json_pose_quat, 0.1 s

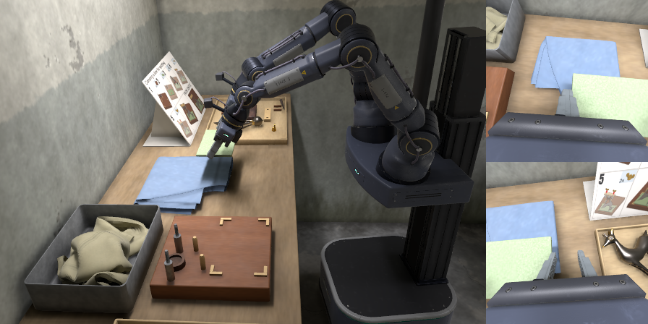R 631 -78 139, 53 -9 -84, -16 -99 0, 41. L 665 139 137, 54 -8 -84, -16 -99 0, 0. Base. Camera 612 1269 731, -3 -87 -49, -100 6 -5
{"right": {"position": [0.631, -0.078, 0.139], "rotation": [0.024, 0.956, -0.077, 0.282], "gripper": 0.041}, "left": {"position": [0.665, 0.139, 0.137], "rotation": [0.021, 0.956, -0.076, 0.283], "gripper": 0.000}, "base": [0.000, 0.000, 0.000]}

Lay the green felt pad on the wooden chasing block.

{"right": {"position": [0.630, -0.077, 0.139], "rotation": [0.021, 0.956, -0.076, 0.283], "gripper": 0.042}, "left": {"position": [0.665, 0.137, 0.138], "rotation": [0.023, 0.956, -0.076, 0.283]}, "base": [-0.001, 0.050, 0.112]}
